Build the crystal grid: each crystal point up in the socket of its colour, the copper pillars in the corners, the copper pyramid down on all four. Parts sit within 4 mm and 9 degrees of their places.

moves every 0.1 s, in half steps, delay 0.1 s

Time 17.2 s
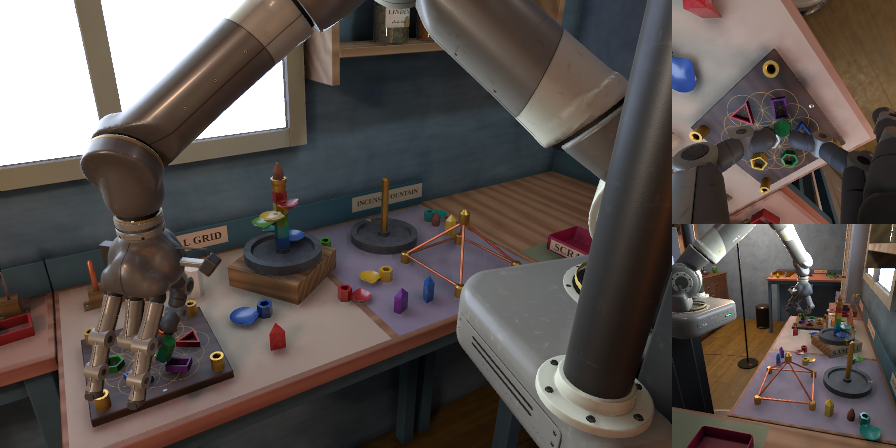C525 R437613398499600503471503404013t500479657i530610668m500515660r470610668e520488403

R511500496500536503500t500504499i500495503m500495498r500495503
R511504496500536503500i500494504r500494504
R511510496499538502500i500495503r500495503
R511516496499538502500i500496503r500496503
R511522496502536501500
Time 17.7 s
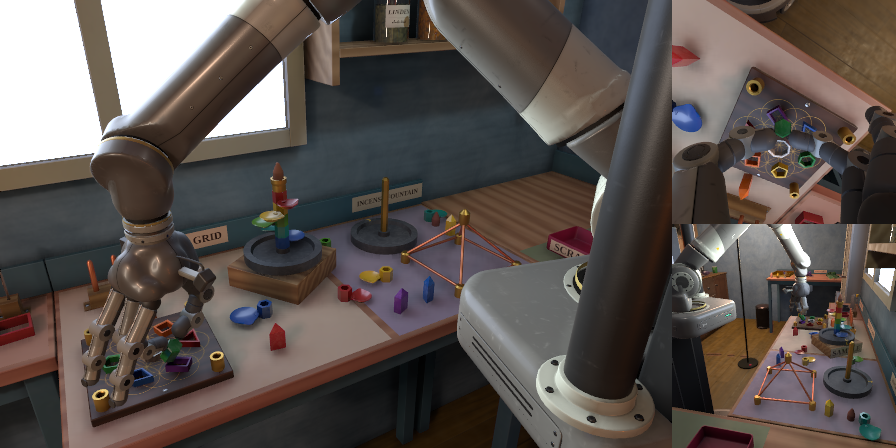C525 R439613397498600504442502419013t500479658i530604671m500516661r470604671e520486400

R511526496502532501500
R508526496502526501500
R506522500500518503500
R503516500
R503512500500502500500t500503499i500500499m500496499
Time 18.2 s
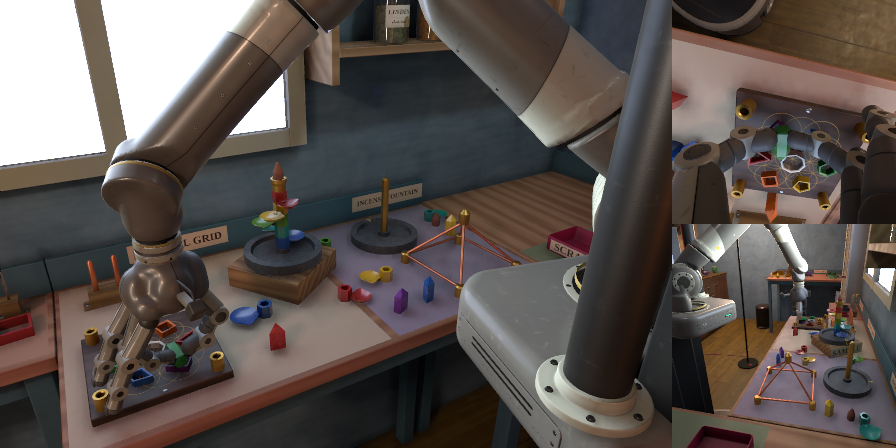C525 R442620396497600505419501441010t500480657i530601674m500514659r470601674e519486397

R501514498r500500499
hold
Ri500499500r500499500
hold
hold
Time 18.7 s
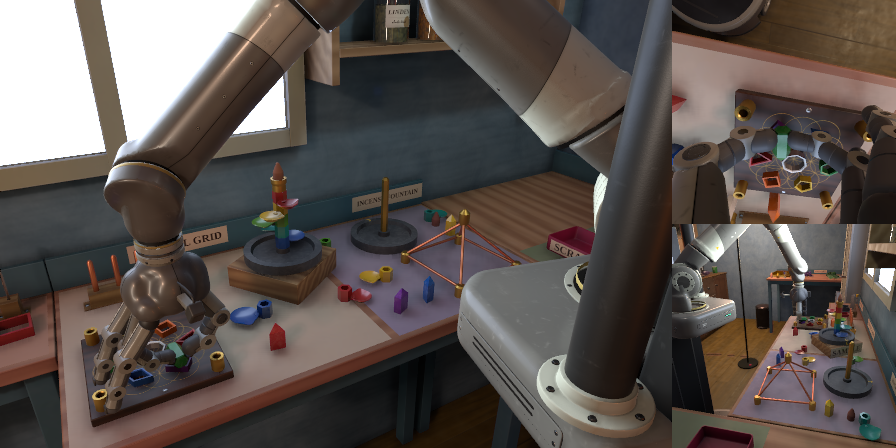C525 R442620396497600505419501442010t500480657i530601673m500514659r470601673e518486397

R503506500498500499500t500501500m500498500
R503502500t500500501i500501500m500499500
R501500498t500498500m500502500r500501500
R501496498t500497500m500503500
R499488502498500499500t500495500m500505500
R498478506493500496500t500488501i500511493m500513501r500511493
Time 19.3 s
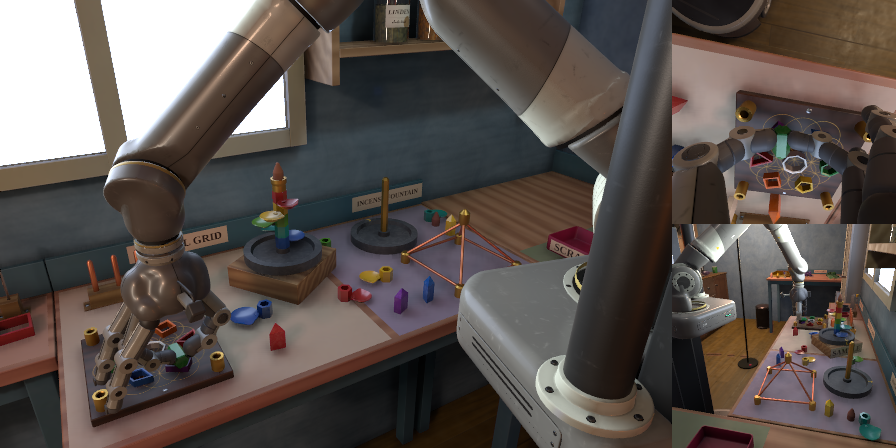C525 R442620396498600505418501442012t500479657i530601673m500515659r470601673e519486397

R494472510484500491500t500487500i500516490m500516501r500515490
R493470515478500486500t500490500i500516490r500516489
R490476515473500485500t500494500i500512491r500514490
R491482513475500486500i500509493r500510492
R495490509484500491500i500507494
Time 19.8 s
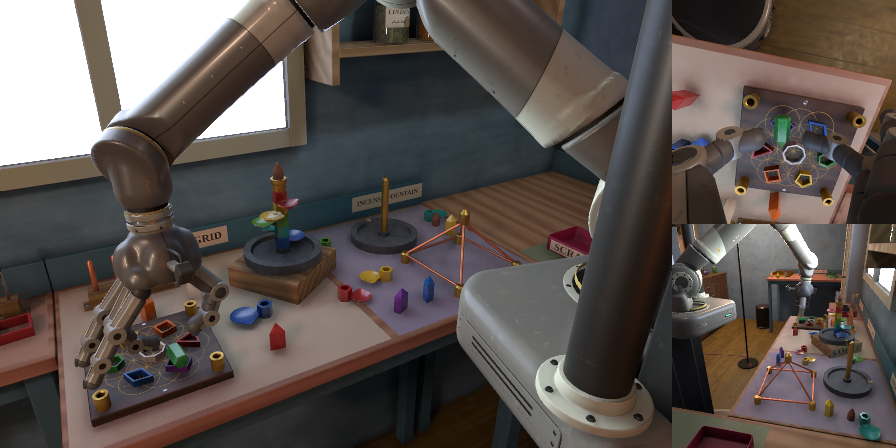C525 R441613398506599489418499442041t500467657i530617663m500531660r470618663e519490406

Rr500503497
hold
Ri500501499
hold
hold
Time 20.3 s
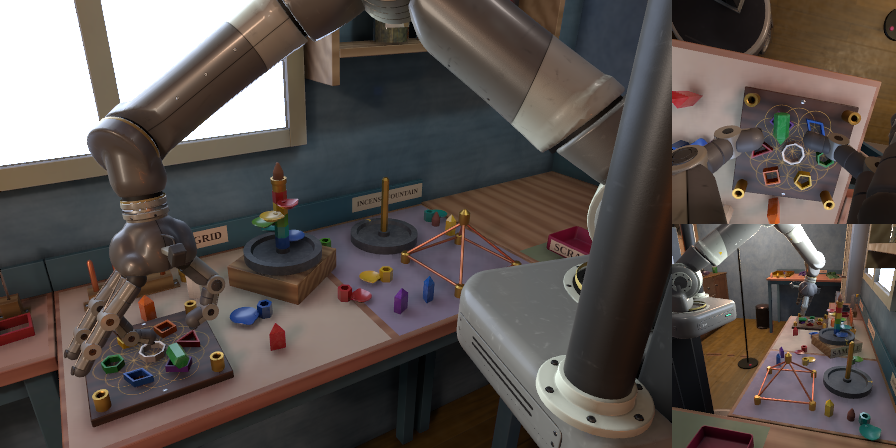C525 R440611399510598482418498442044t500465657i530624657m500532660r470624657e518493409

Rt500498503m500503503
Rt500487512m500515512
Rt500465520m500536519
Rt500453517m500544516
Rt500459508m500538507
Rt500475501
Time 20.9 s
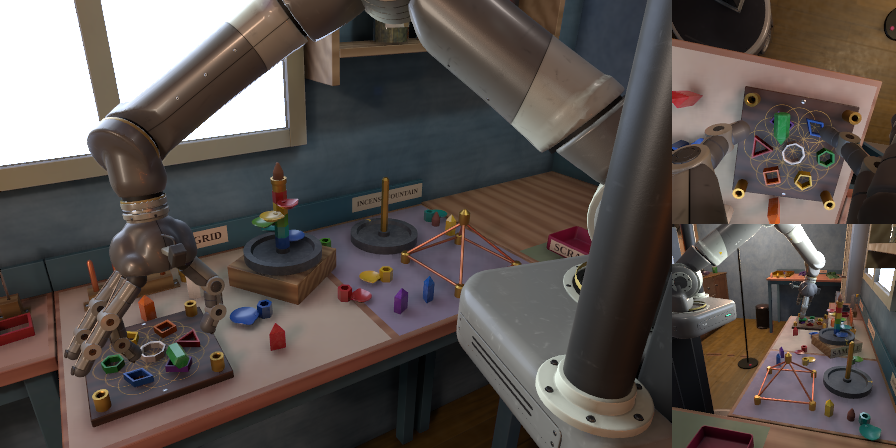C525 R440611399510598482418498442105t500437677i530624657m500565678r470624657e518493409

Rt500485497m500513498
Rm500507499
hold
R500498503497500497500t500507499m500490500
R500494503493500496500t500511500m500488500
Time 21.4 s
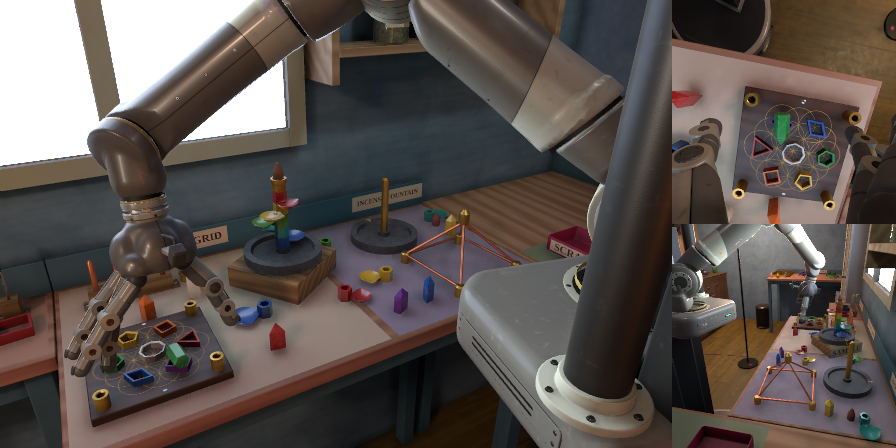C525 R440611399510598482418498442152t500409676i530624657m500591678r470624657e518493409

R496492507485500493500t500511500m500489500
R492494512479500488500t500510499m500490499
R489498517476502485500t500508500m500489500
R489500517475502486500t500507500m500489500
R491502513478502489500t500506500m500488500
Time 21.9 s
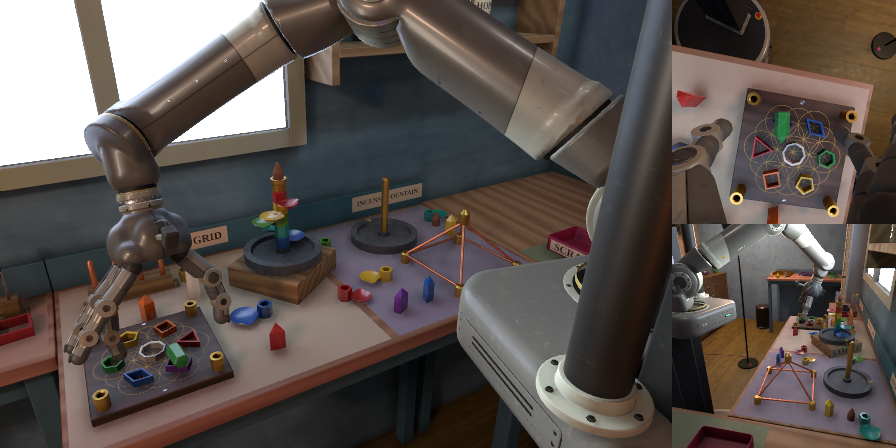C525 R439610402518593468418496443126t500423676i530624657m500572678r470624657e515502414

R495508509484500491500t500506500m500489500
R497508503490500494500t500507500m500489500
Rt500508500m500488500
R501500498t500509500m500488500
Rt500509500m500488500
